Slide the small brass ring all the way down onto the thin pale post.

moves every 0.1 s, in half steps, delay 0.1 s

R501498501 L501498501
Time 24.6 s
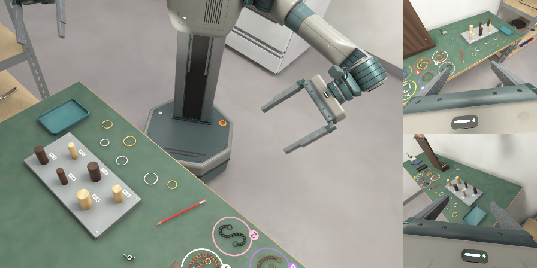C551 R395658458515558420405530504128e362676569 L568664388427566481464487593128e655661465

L487508501
L465522498499498499487
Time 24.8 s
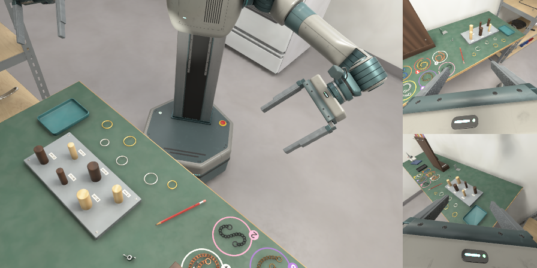C551 R395658458515558420405530504128e362676569 L568664388427566481464487593128e655661465

R500498503 L436542494499494496500
L412556492497492494487
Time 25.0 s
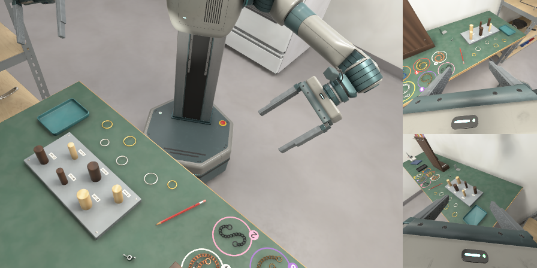C551 R395658458515558420405530504128e362676569 L565666388428566480464488592115e654662465

L397566490497492494500
L393570489496492493487
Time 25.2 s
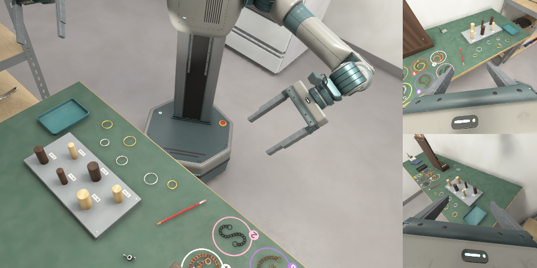C551 R395658458515558420405530504128e362676569 L557671387430568478461489591102e651664463

L393572489496490493500
L394574490496490493487
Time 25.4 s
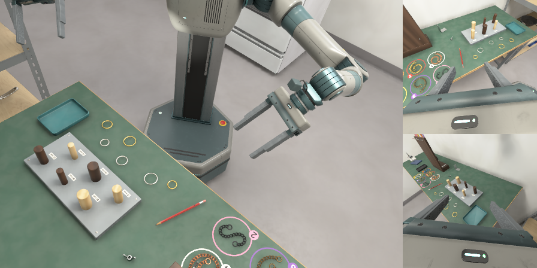C551 R395658458515558420405530504128e362676569 L547678386432569476459490591089e647667460

L394576490497490494500
L396576492497490494487
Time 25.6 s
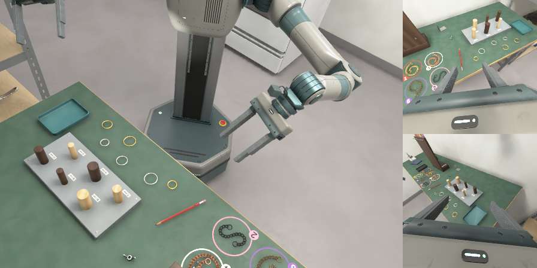C551 R395658458515559420405530504128e362676569 L538684384434570473456492589076e641670457

L397578490496490496500
L398578489494490494487
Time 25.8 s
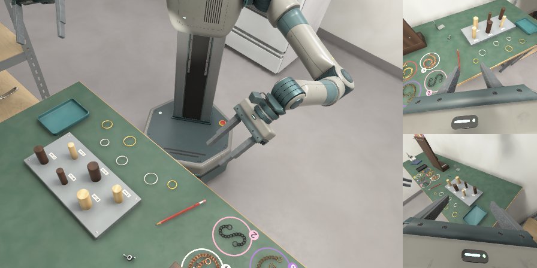C551 R395658458515559420405530504128e362676569 L529691383436571471453493588063e635673454

L401582489496490493500
L405586491496490493500
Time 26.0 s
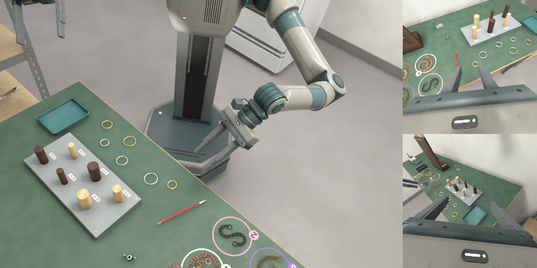C551 R395658458515559420405530504128e362676569 L520699382438572468450495587050e629676451

L415584492497492494500
L429578493496492496500
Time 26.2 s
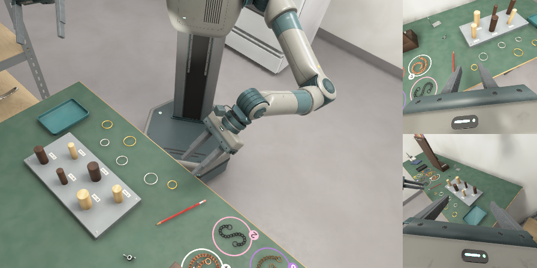C551 R394658458515559420405530504128e362676569 L511706381441573466448497585050e621680449

L446564496497494497500
L465550498497494497500
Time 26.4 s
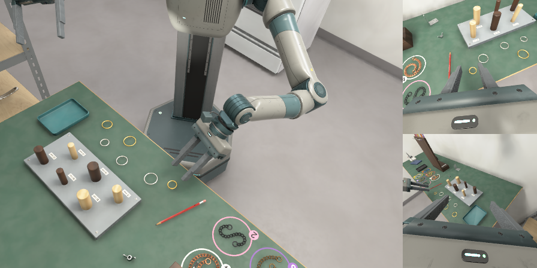C551 R394658458515559420405530504128e362676569 L505713380443574465446499584050e615683448

L480530500
L492514500
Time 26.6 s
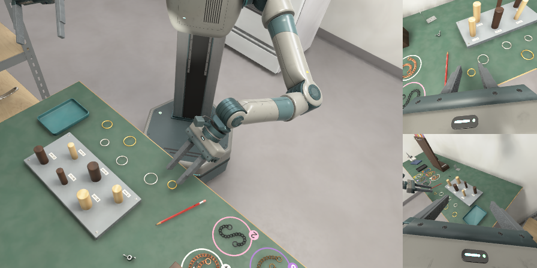C551 R395658458515558420405530504128e362676569 L502717380444574463445500584050e611686448

hold
hold
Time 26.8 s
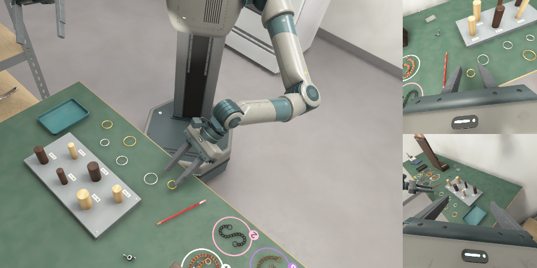C551 R395658458515558420405530504128e362676569 L501719380444574463445500583050e610687448

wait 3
L504496504
hold
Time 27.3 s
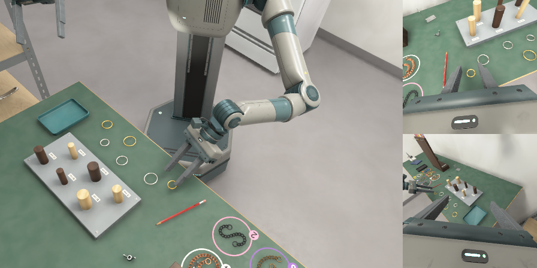C551 R395658458515558420405530504128e362676569 L501719380444574463445500583050e610687448

hold
hold
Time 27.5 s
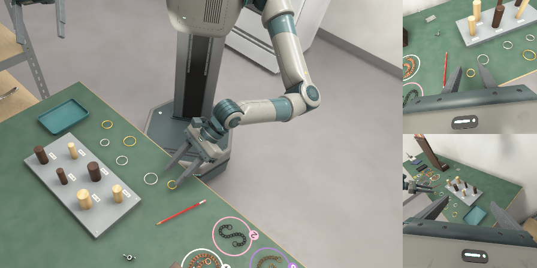C551 R395658458515558420405530504128e362676569 L501719380444574463445500583050e610687448

L503500500
L499512499
L497524497
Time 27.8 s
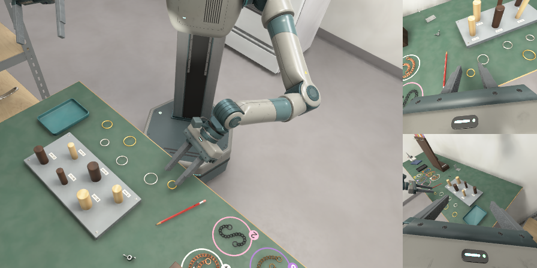C551 R395658458515558420405530504128e362676569 L501719380444574463445500583050e610687448

L494538497
L497542497
